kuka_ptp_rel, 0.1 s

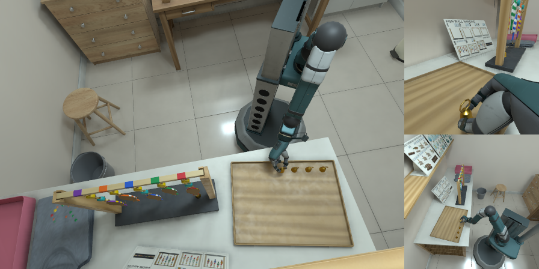R joints 89 32 131 -37 57, 107 -536 848, 51 -44 -73, -65 -76 0, 9, tips 16 29 124, 16 61 126, 7 45 63. Torso joints 568. Base. Camera -23 -894 1908, -25 33 -91, 91 41 -10

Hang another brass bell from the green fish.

PTP_REL {A1 0.29, A2 0.55, A3 -3.13, A4 2.51, A5 -0.77}
GRIP(0.0)
